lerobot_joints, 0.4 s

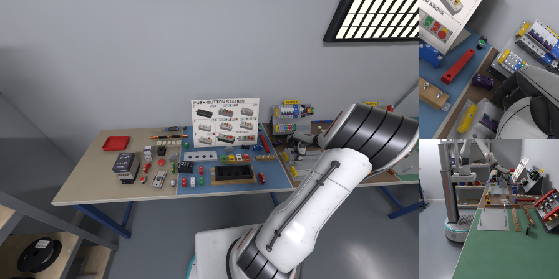R joints 52 28 103 43 39 -100, 529 -410 902, 0 0 -100, 100 -7 0, 50, tips 20 18 177, 21 114 178, 9 64 90, -14 61 80, -31 59 73. Torso joints 518. Base. Head -7 45. Camera 21 145 1588, 70 -8 -71, -12 -99 0
{"j1.pos": 51.7, "j2.pos": 28.1, "j3.pos": 102.9, "j4.pos": 43.2, "j5.pos": 39.4, "j6.pos": -99.7, "grip.pos": 37, "thumb_x.pos": 20.5, "thumb_y.pos": 17.6, "thumb_z.pos": 176.6, "index_x.pos": 20.6, "index_y.pos": 113.8, "index_z.pos": 177.7, "middle_x.pos": 8.8, "middle_y.pos": 63.8, "middle_z.pos": 89.6, "ring_x.pos": -14.2, "ring_y.pos": 60.8, "ring_z.pos": 80.0, "little_x.pos": -31.1, "little_y.pos": 59.0, "little_z.pos": 72.5, "t1.pos": 518.4, "forward.pos": 0.0, "left.pos": 0.0, "turn_left.pos": 0.0, "pan.pos": -6.8, "tilt.pos": 44.9}

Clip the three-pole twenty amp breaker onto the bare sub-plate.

{"j1.pos": 51.8, "j2.pos": 30.0, "j3.pos": 103.0, "j4.pos": 45.9, "j5.pos": 38.6, "j6.pos": -102.3, "grip.pos": 25, "thumb_x.pos": 25.6, "thumb_y.pos": 73.6, "thumb_z.pos": 161.6, "index_x.pos": 27.4, "index_y.pos": 62.2, "index_z.pos": 163.4, "middle_x.pos": 8.8, "middle_y.pos": 63.5, "middle_z.pos": 88.8, "ring_x.pos": -14.3, "ring_y.pos": 61.9, "ring_z.pos": 79.6, "little_x.pos": -30.3, "little_y.pos": 58.8, "little_z.pos": 72.8, "t1.pos": 517.5, "forward.pos": -0.1, "left.pos": 0.0, "turn_left.pos": 0.0, "pan.pos": -6.8, "tilt.pos": 44.9}
